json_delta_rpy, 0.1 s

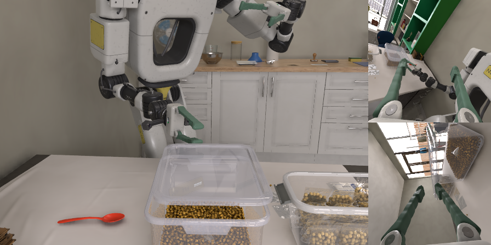R 570 -328 180, 98 -21 -4, -5 -4 -100, 31. L 414 97 511, 12 -99 -7, -90 -14 42, 124. Camera 1242 -904 482, -75 59 -29, 62 78 -1

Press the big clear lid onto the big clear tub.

{"right": {"position": {"x": 4.7, "y": -2.1, "z": 10.6}, "rotation": {"roll": -3.2, "pitch": 3.6, "yaw": 2.5}, "grip": 0.18}, "left": {"position": {"x": -0.1, "y": 0.0, "z": 0.0}}}
